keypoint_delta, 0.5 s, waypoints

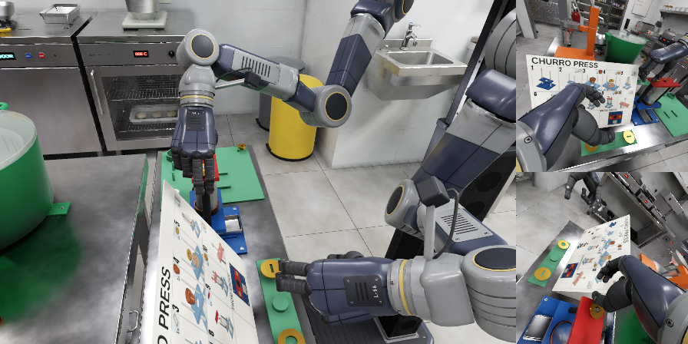R -85 392 512, 0 100 1, 4 1 -100, 28, tips 18 30 123, 23 72 125, 6 73 125, -10 40 66, -21 39 60. L 91 392 314, -20 67 72, 96 0 27, 59, tips 15 -9 124, 23 -84 125, 6 -84 125, -10 -41 66, -21 -39 60. Base. Camera 643, 2 59 81, 100 -4 0

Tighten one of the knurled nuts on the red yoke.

R478501503499500509500500492t493491501i500500500m500499500r500500500l500500500 L500500500495500499504500502t500501500i500500500m500499500r500500500l500500500 B500500500
